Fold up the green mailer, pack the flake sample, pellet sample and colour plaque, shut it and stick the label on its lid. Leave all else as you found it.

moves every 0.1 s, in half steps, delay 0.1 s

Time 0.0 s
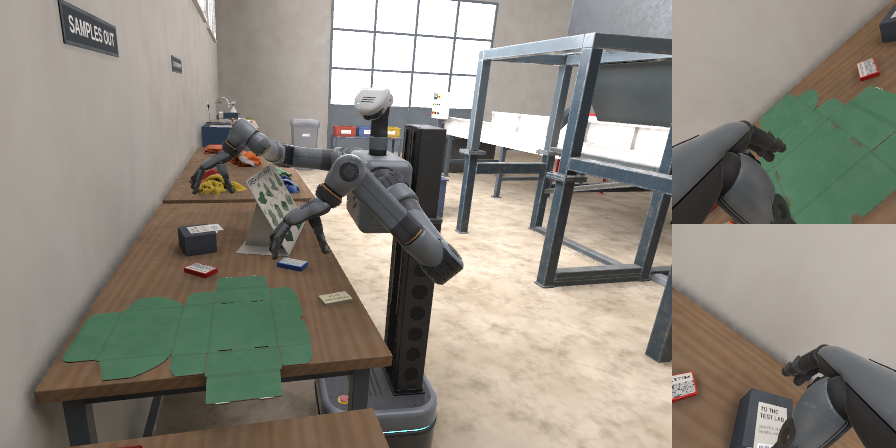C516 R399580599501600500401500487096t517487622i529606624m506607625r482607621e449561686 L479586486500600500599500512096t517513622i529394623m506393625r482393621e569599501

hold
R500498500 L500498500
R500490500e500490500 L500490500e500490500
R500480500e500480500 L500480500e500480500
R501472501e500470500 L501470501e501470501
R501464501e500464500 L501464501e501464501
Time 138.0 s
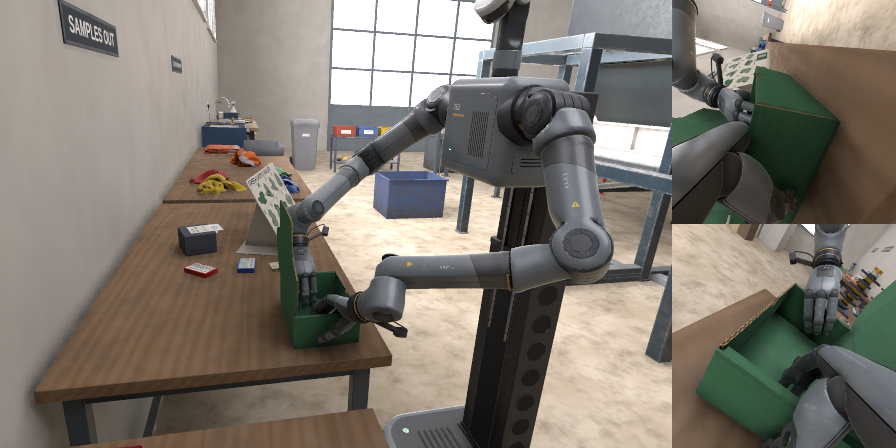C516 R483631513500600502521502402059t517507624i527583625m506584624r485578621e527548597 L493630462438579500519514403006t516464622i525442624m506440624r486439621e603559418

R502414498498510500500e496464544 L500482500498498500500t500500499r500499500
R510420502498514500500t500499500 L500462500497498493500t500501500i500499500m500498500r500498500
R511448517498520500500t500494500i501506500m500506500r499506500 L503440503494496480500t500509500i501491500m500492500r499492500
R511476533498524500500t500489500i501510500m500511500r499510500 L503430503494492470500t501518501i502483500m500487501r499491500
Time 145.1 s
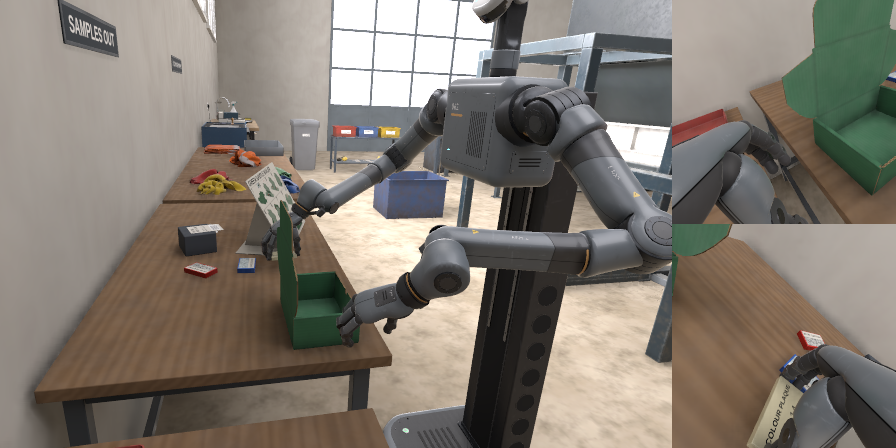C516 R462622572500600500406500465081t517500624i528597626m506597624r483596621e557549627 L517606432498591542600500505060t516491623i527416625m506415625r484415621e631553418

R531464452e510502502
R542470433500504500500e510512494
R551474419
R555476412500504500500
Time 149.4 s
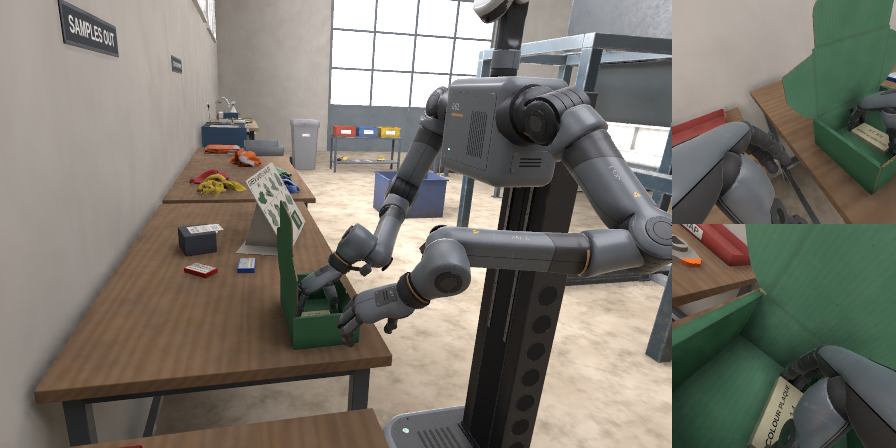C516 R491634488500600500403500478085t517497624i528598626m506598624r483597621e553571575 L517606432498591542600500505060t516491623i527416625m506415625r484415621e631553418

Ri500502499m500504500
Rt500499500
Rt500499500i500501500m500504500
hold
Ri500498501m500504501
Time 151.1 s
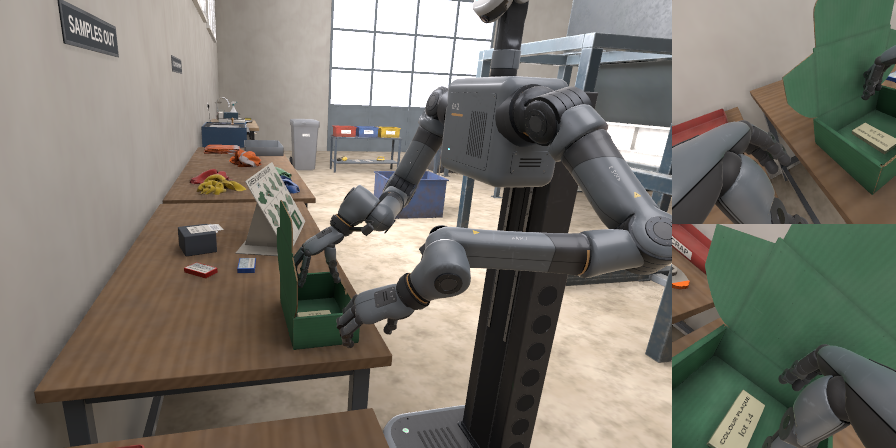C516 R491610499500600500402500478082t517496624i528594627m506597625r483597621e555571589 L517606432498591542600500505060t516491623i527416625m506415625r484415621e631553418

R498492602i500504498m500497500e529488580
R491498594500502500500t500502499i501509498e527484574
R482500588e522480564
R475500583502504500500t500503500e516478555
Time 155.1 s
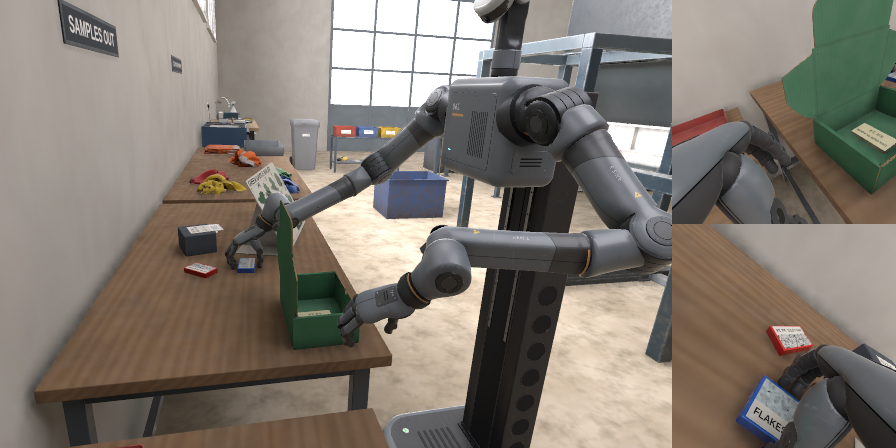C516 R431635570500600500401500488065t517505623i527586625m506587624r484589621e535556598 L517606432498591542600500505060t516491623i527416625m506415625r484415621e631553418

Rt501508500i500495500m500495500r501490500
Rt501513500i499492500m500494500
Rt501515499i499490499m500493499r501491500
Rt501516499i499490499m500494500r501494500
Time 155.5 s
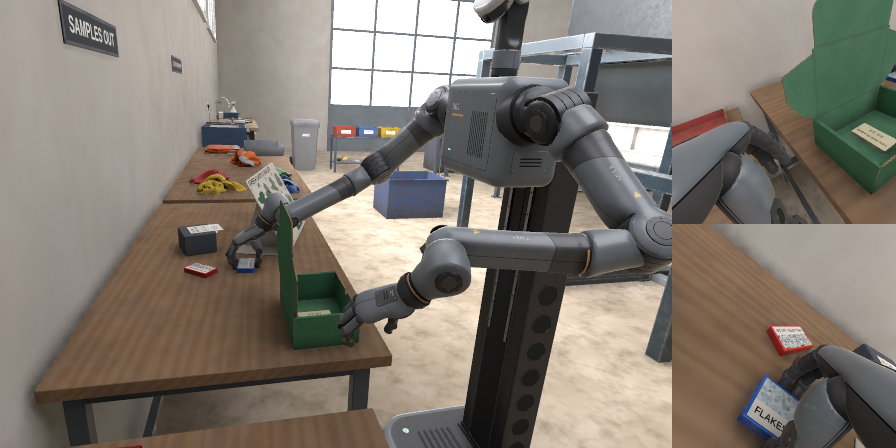C516 R431635570500600499401500488054t517511624i527580625m506581624r484580621e535556598 L517606432498591542600500505060t516491623i527416625m506415625r484415621e631553418

Rt501516498i499491499m500494500r500498499
Rr500497499
Rt501517498i499491499m500495499
R502502502r500498500
R502468502
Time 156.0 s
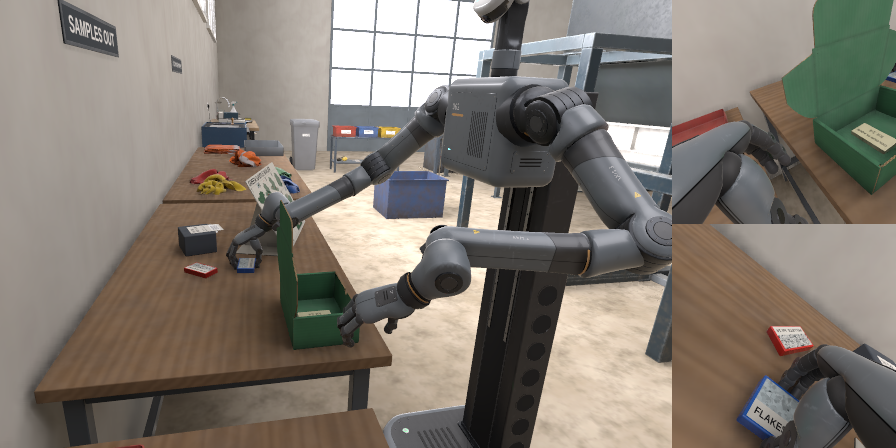C516 R431635570500600499401500488050t517512624i526578625m506578624r485578621e535556598 L517606432498591542600500505060t516491623i527416625m506415625r484415621e631553418

R502430502e508484547
R509428496500498500500
R525450489
R543462475500496500500
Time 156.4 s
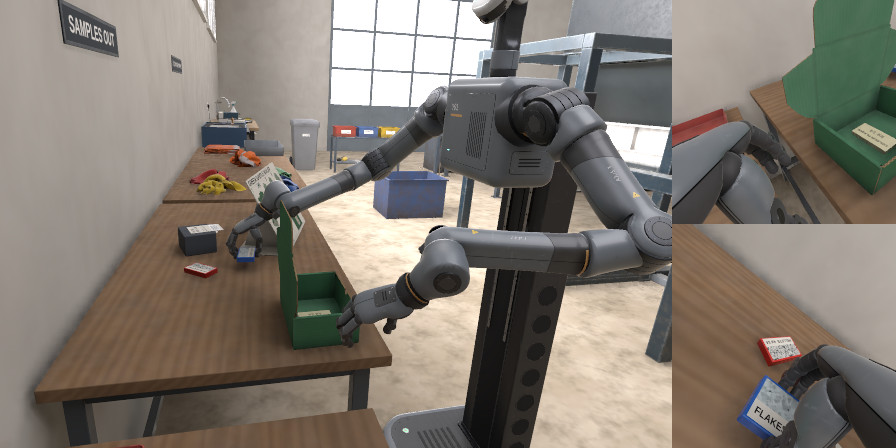C516 R431624570500600500401500488050t516512624i526578625m506578624r485579621e537554605 L516606432498591542600500505060t516491623i527416625m506415625r484415621e631553418

R558470462500494500500
R574474453500494500500
R586476445500492500500
R589480440500492498500
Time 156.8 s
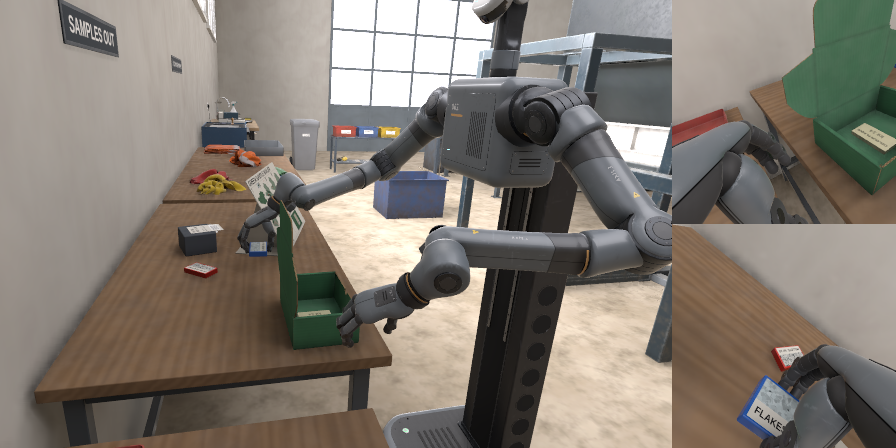C516 R446616561500600500401500484050t516512624i526578625m506578624r485579621e548556614 L517606432498591542600500505060t516491623i527416625m506415625r484415621e631553418

R588482436500492498500
R587486431500490500500
R586490429500490500500e529512500 L500500500
R582490428498490498500
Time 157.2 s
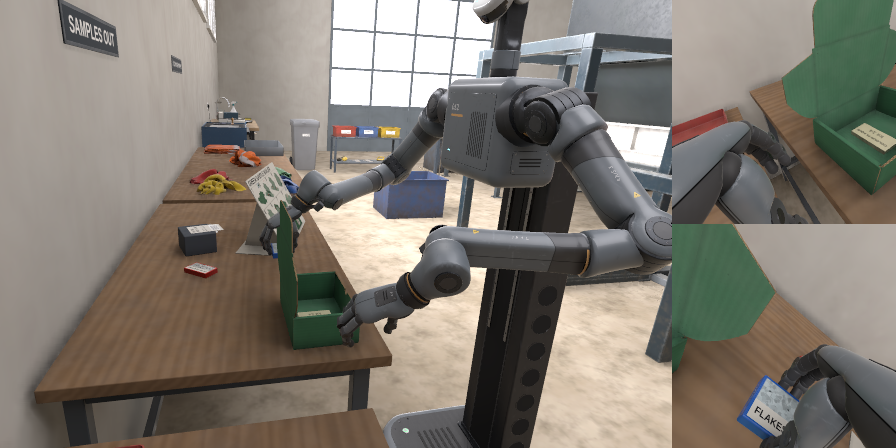C516 R466612546499600500403500477050t516512624i526578625m506578624r485579621e556560615 L517606432498591542600500505060t516491623i527416625m506415625r484415621e631553418

R578490425498490498500
R574494418500490498500
R565494412500490500500
R549496409500490500500
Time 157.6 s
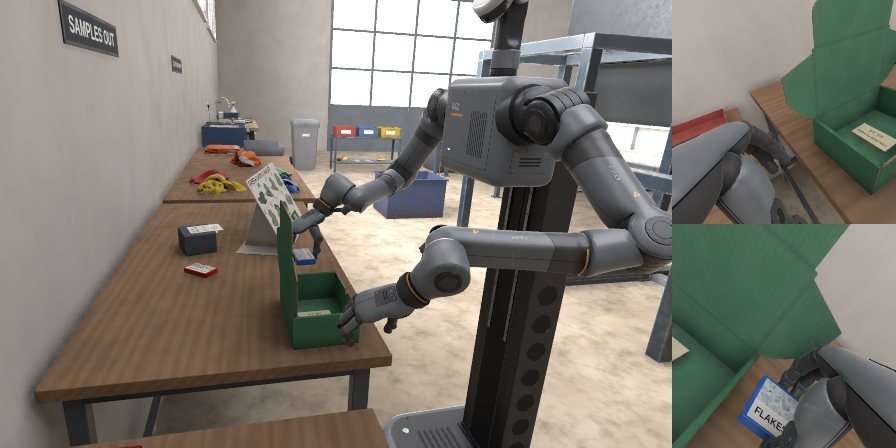C516 R483610529500600500405500470050t516512624i526578625m506578624r485579621e559565609 L517605432498591542600500505060t516491623i527416625m506415625r484415621e631553418

R533498407500490498500
R520502400500490498500e469516436
R513504394498490500500e465512427
R511504394498492500500e470510424
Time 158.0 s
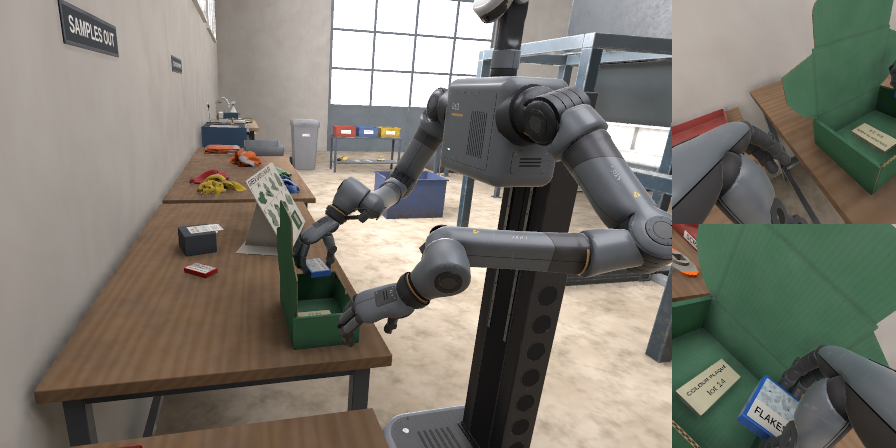C516 R489610510500600500407500463050t516512624i526578625m506578624r485579621e555568599 L517605432498591542600500505060t516491623i527416625m506415625r484415621e631553418

R511506404500492500500
R508516436500494500500
R505528468
R500550492
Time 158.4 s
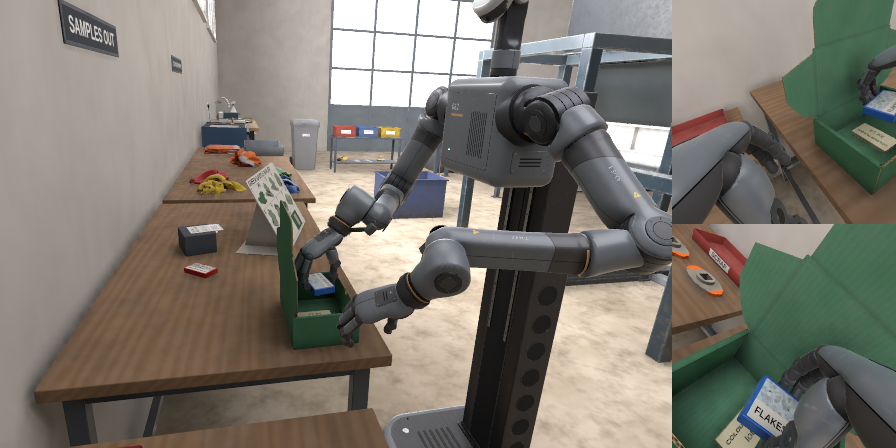C516 R492612490501600500409501458050t516512624i526578625m506578624r485579621e550569584 L517606432498591542600500505060t516491623i527416625m506415625r484415621e631553418

R500568500
R500572502
R500564500
R500542500
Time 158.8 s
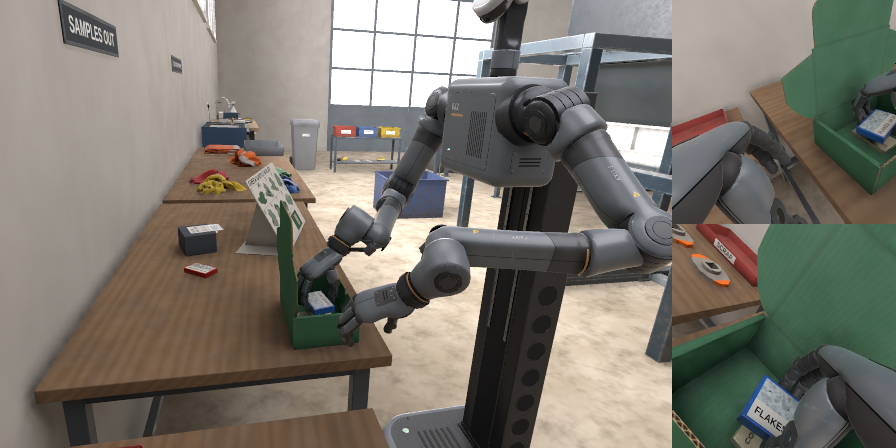C516 R492625489501600500409501458050t516512624i526578625m506578624r485579621e552570581 L517605432498591542600500505060t516491623i527416625m506415625r484415621e631553418

R502522502
R502508502
hold
hold
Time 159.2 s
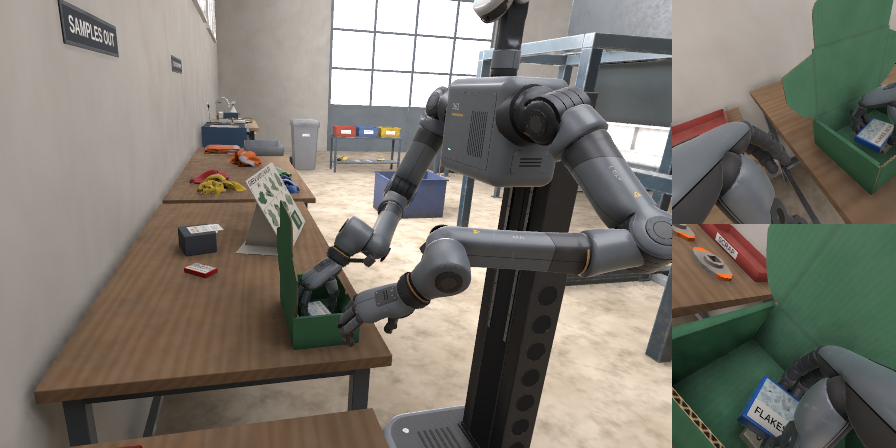C516 R492631489500600499409500458050t516512624i526578625m506579624r485579621e553571580 L517605433498591542600500505060t516491623i527416625m506415625r484415621e631553418

hold
R500500500500500500500
hold
hold
hold
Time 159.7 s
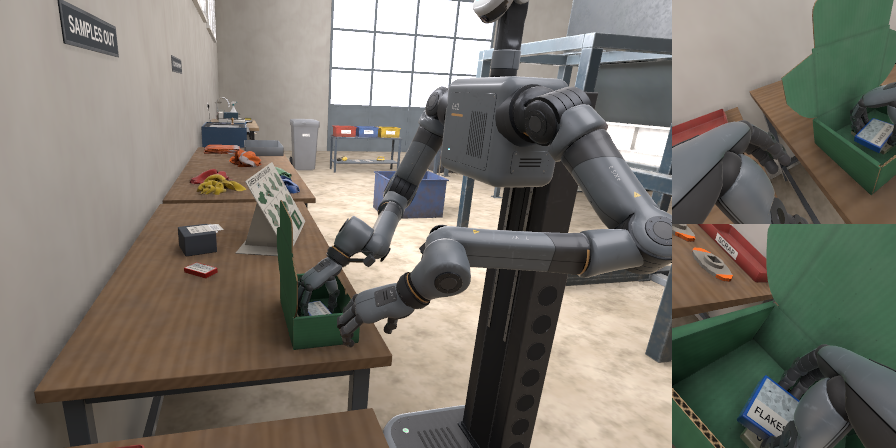C516 R492630488500600499409500458050t516512624i526578625m506578624r485579621e553571580 L517606432498591542600500505060t516491623i527416625m506415625r484415621e631553418

Rt502515498i500493499r500498500
R500504502t501507500i500497500m500498500r500499500
R500506502t500499500i500501500m500501500r500501500
R501508504
Rt500499500i500502500m500502500r500502500
Rt500498500i500503500m500503500r500503500
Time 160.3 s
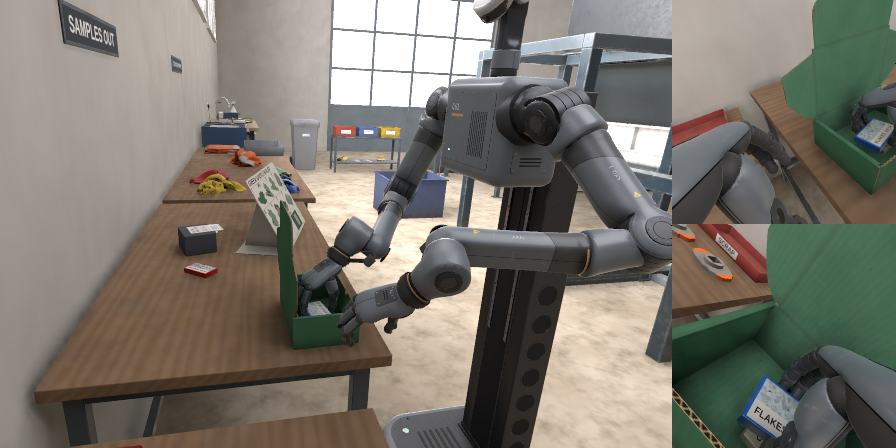C516 R492631488500600499409500458053t516510624i526579625m506579624r485579621e553571580 L517605432498591542600500505060t516491623i527416625m506415625r484415621e631553418

R500508502502500498500t500496500i500504500m500505500r500504500
Rt500490500i501513500m500512500r499510500
Ri502517500m500516500r499511500
Rt500494500i502518499m500515500
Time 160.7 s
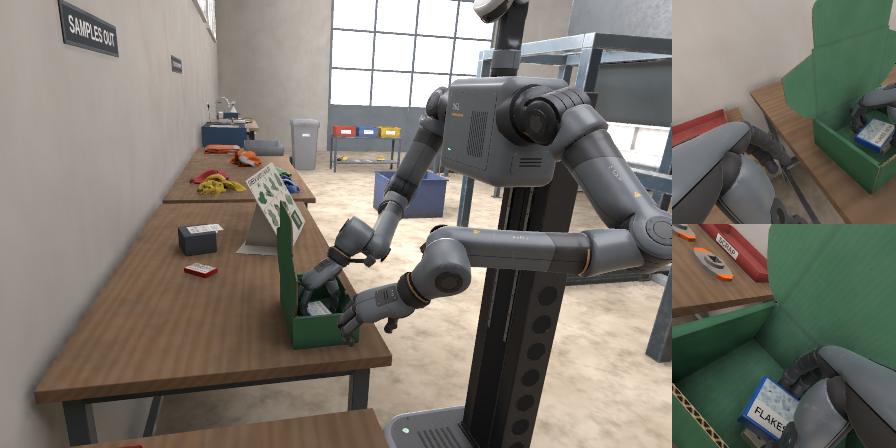C516 R492631489500600499409500458066t516504624i527585625m506587624r484587621e553571580 L517605432498591542600500505060t516491623i527416625m506415625r484415621e631553418

Ri501512499m500512500
Ri500501500
Ri500495501m500500501
R500498502i499492501m500494501
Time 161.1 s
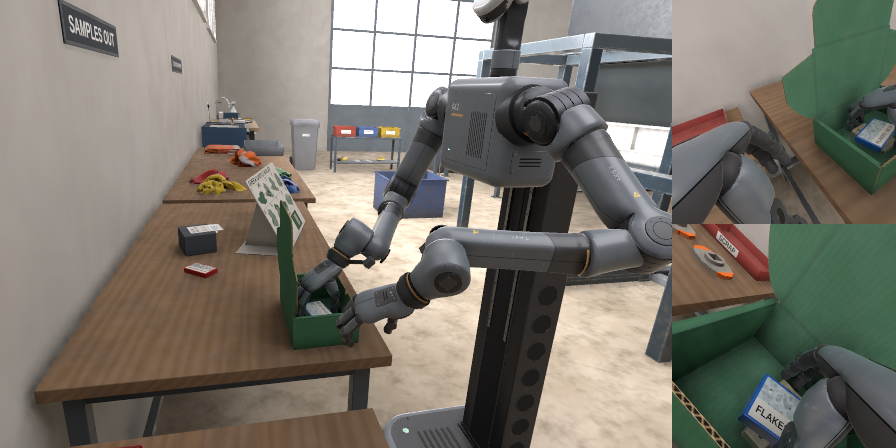C516 R492632489500600500409500458083t516500624i528599624m506600624r483593621e553571580 L517606432498591542600500505060t516491623i527416625m506415625r484415621e631553418

R502494502i499493501
R502466500t501503501i500496501m500501500r500498500
R500428500t501509501i500495501m500500499r500501500
R500414500t501510501m500499500r500501500
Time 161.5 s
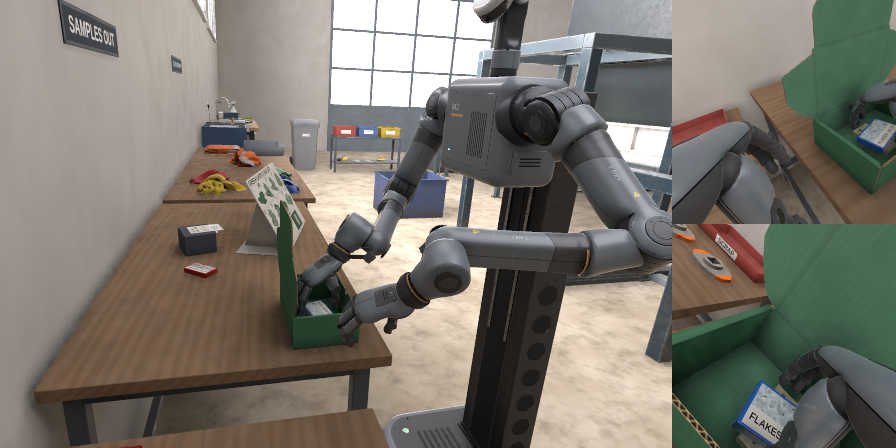C516 R492624489500600500409500458075t517502624i528592625m506597625r483592621e552571582 L517606432498591542600500505060t516491623i527416625m506415625r484415621e631553418

R504420501t500497499i500502499m500499500
R518440504t500494499i500503499m500498500e496496509
R535460508m500498500e507500516
R561474514e526508522
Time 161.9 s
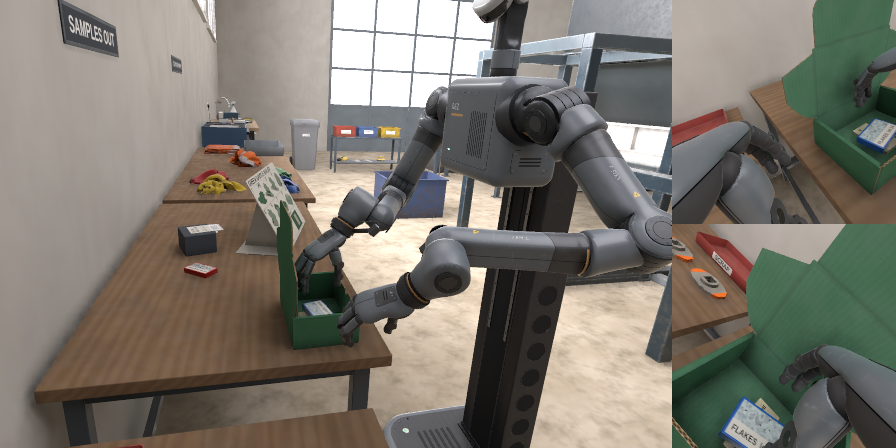C516 R494610490500600500409500458075t517502624i528593625m506595625r483593621e552570583 L517606432498591542600500505060t516491623i527416625m506415625r484415621e631552418

R584480519e543512528
R596486521e550512532
R601490523e552510532
R603494523e554508533
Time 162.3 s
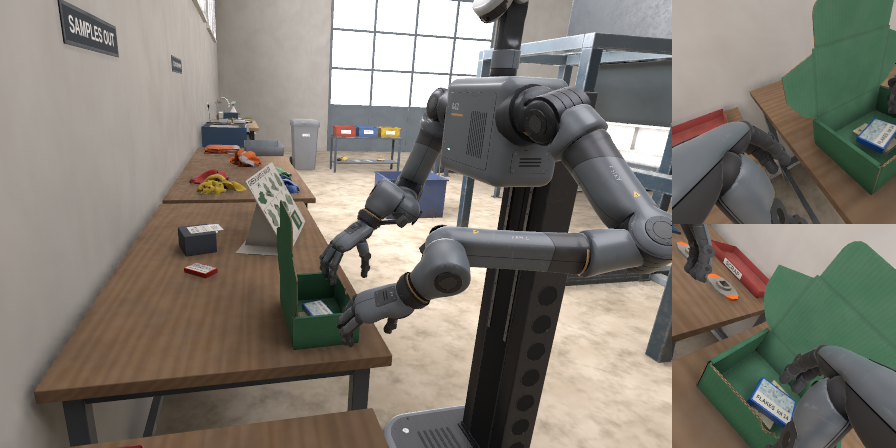C516 R516606494500600500409500458076t517501624i528593625m506593625r483593621e563573591 L517606432498591542600500505060t516491623i527416625m506415625r484415621e631553418

R600498522e552504532
R572500516
R529500507
hold
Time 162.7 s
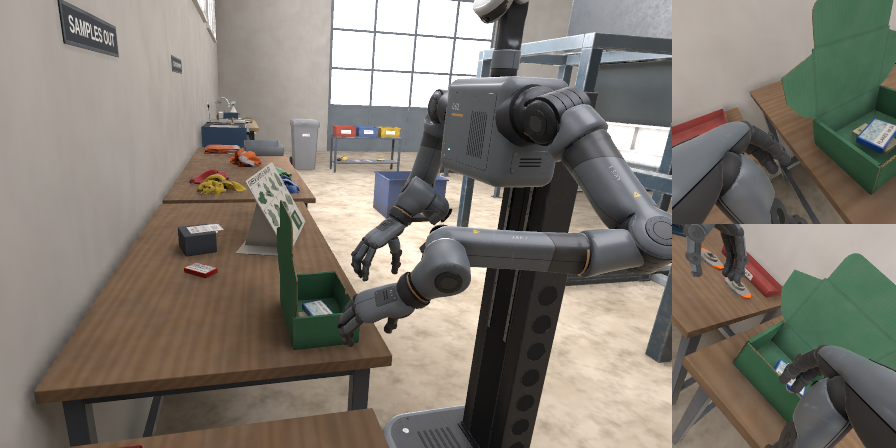C516 R531605498500600499409500458076t517501624i528593625m506593625r483593621e571573596 L517605432498591542600500505060t516491623i527416625m506415625r484415621e631553418

hold
hold
hold
hold
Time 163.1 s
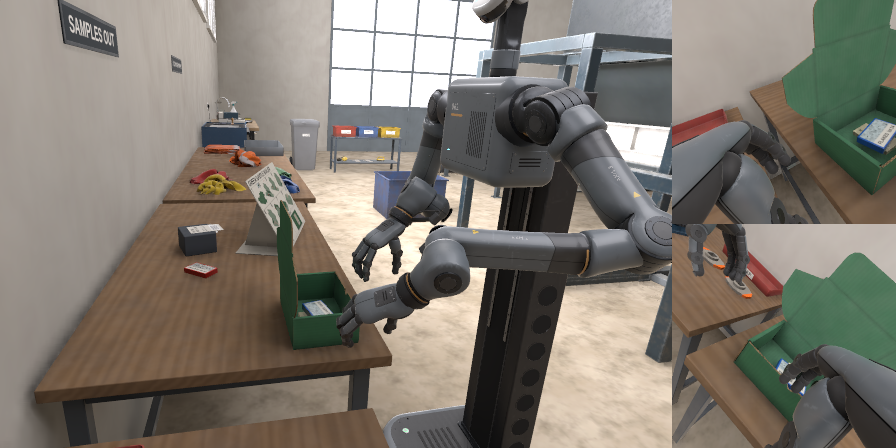C516 R531606498501600500409500458076t517501624i528593625m506593625r483593621e571573596 L517606432498591542600500505060t516491623i527416625m506415625r484415621e631553418

R500498500
hold
hold
hold
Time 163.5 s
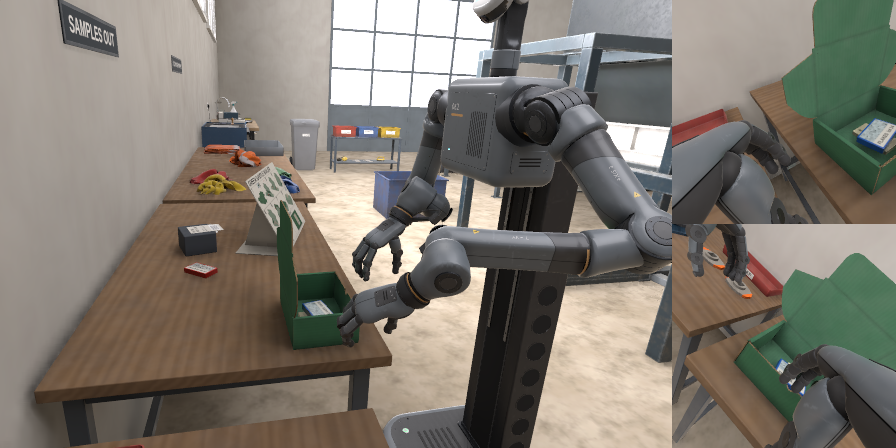C516 R531605498501600500409500458076t517501624i528593625m506593625r483593621e571573596 L517606432498591542600500505060t516491623i527416625m506415625r484415621e631553418

hold
B506500505
B519500515
B534501529
L491506496 B546502539
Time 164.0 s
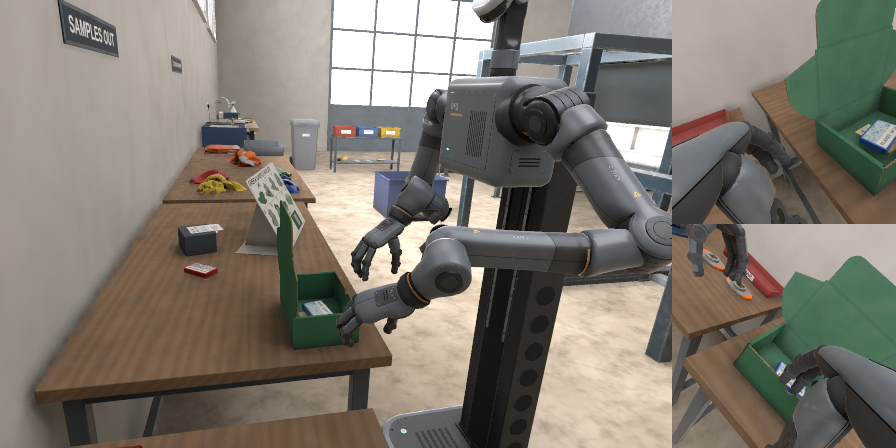C516 R529605496500600500410500456076t517501624i528593625m506593625r483593621e566573594 L516605431497591542600501506060t516491623i527416625m506415625r484415621e630553418

B551502541
B549502538
L504498499 B540501532
B527501521
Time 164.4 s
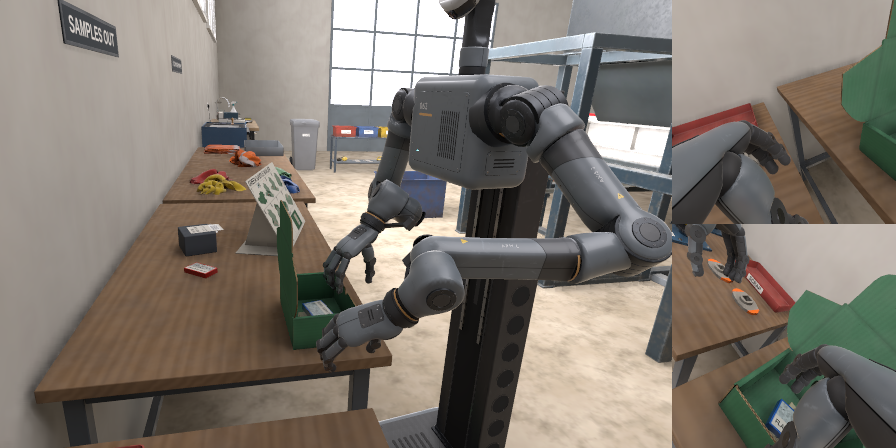C516 R511606479501600500416501446076t517501624i528593625m506593625r483593621e538573582 L506606413493591542598500519060t516491623i527416625m506415625r484415621e622553415

L509494506 B511500509
B501500510
B498500523
B499500543
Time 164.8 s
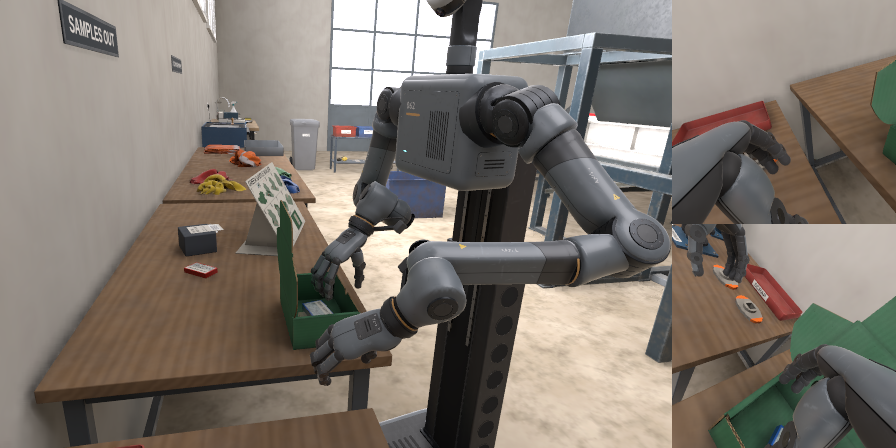C516 R507606473501600500419501442076t517501624i528593625m506593625r483593621e528573577 L505606407491591541597500523060t516491623i527416625m506415625r484415621e621553414

L500502496 B500500557
B501500565
B501500566
R502500501 B500500563
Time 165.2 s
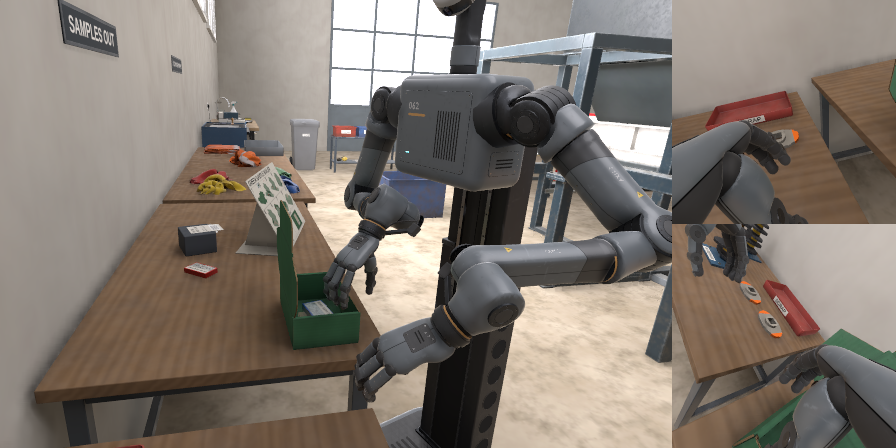C516 R516605460501600500431501428076t517501624i528593625m506593625r483593621e517573565 L526606394483591539591500540060t516491623i527416625m506415625r484415621e641552424

L503498502 B500500556
B500500543
L497500500 B500500526
L494500500
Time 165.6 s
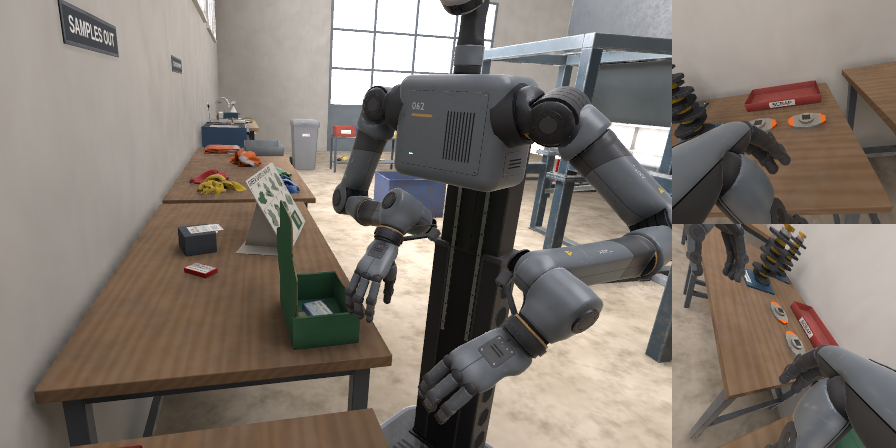C516 R526605451500600500443500418076t517501624i528593625m506593625r483593621e511573556 L547605387477591536584500554060t516491623i527416625m506415625r484415621e653552433

R496500502
L497500503
hold
hold
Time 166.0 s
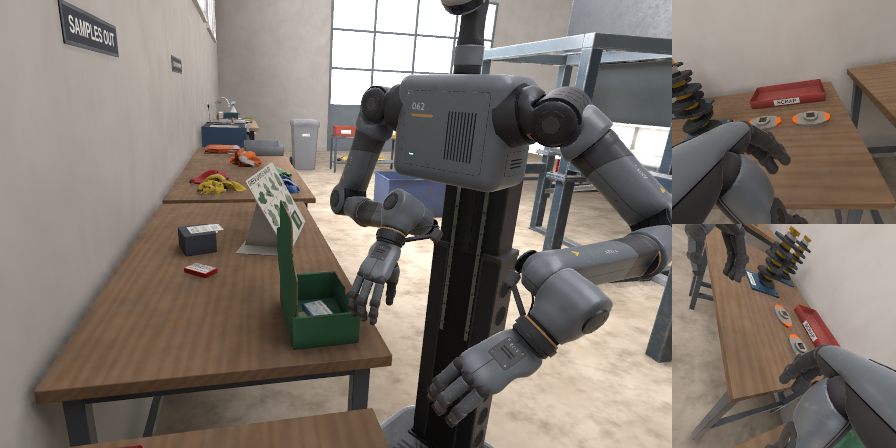C516 R525605451501600500443500418076t517501624i528593625m506593625r483593621e510573556 L546606387477591535584500555060t516491623i527416625m506415625r484415621e653553433

hold
R469474477
R439446454500498500500
R426438447
